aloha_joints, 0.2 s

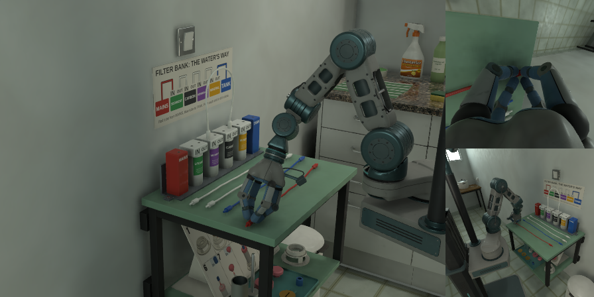R joints -74 56 18 135 -32 18 -35, 339 413 26, -6 51 -86, 43 79 44, 12, tips 0 -16 158, 15 0 157, 0 15 158, -16 0 158. Torso joints 527. Camera -655 1367 719, 72 -61 -34, -64 -76 1
[-1.285, 0.974, 0.310, 2.348, -0.556, 0.320, -0.612, 0.07, 0.000, -0.016, 0.158, 0.015, 0.000, 0.157, 0.000, 0.015, 0.158, -0.016, 0.000, 0.158, 0.527]

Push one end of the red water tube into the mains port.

[-1.353, 0.901, 0.323, 2.273, -0.481, 0.336, -0.476, 0.08, 0.000, -0.016, 0.158, 0.016, 0.000, 0.158, 0.000, 0.015, 0.158, -0.015, 0.000, 0.158, 0.527]
